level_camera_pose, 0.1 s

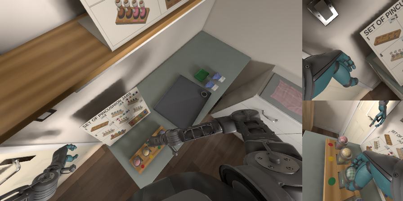R 24 787 -20, 1 100 0, -99 1 -14, 51, tips 14 13 125, 24 79 126, 6 79 125, -10 41 65. L -449 662 -69, -2 100 0, 58 1 -82, 29, tips 15 -25 124, 24 -69 125, 6 -69 126, -10 -40 66. Base. Head -19 69. Camera 871, 0 93 36, 100 0 0
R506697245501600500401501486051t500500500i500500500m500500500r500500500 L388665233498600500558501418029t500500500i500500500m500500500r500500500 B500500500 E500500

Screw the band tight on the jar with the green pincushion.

R506697245500600501403500525035t501513498i500494499m500493498r500500498 Li500500501
